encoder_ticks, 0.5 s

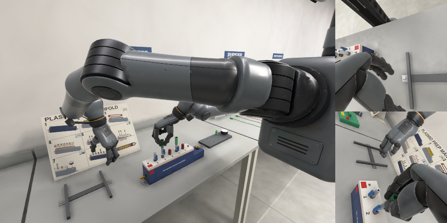R joints 65 9 -73 97 37 -63 46, 443 270 163, 3 7 -100, 55 83 8, 3, tips 17 38 122, 24 55 123, 6 59 123, -14 43 56. L joints 79 85 -110 65 -53 73 22, 527 515 133, 37 23 -90, 67 60 44, 72, tips 17 -2 124, 28 -91 125, 6 -91 125, -13 -41 67. Torso joints 727. Base. Camera -87 522 491, 84 -44 -30, -47 -88 -2
2792,2151,1215,3148,2466,1337,2567,3,17,38,122,24,55,123,6,59,123,-14,43,56,2951,3021,799,2784,1449,2880,2302,72,17,-2,124,28,-91,125,6,-91,125,-13,-41,67,727,0,0,2048

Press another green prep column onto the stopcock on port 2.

2777,2146,1200,3140,2434,1347,2583,0,19,54,116,24,49,121,6,49,118,-13,43,57,2951,3022,799,2785,1449,2880,2302,72,17,-2,124,28,-91,125,6,-91,125,-13,-41,67,727,0,0,2048
